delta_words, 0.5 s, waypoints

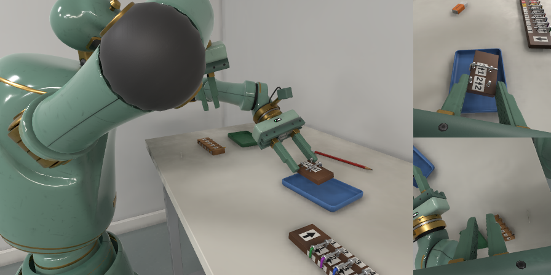R 4 111 556, 20 96 21, -98 21 -2, 14. L 201 241 507, 41 59 -69, -91 23 -35, 39. Camera 295, -1 33 95, 100 4 0

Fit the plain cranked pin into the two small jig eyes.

R right 0 L right 3 down 13 tipnear 3 tipleft 8 close 10
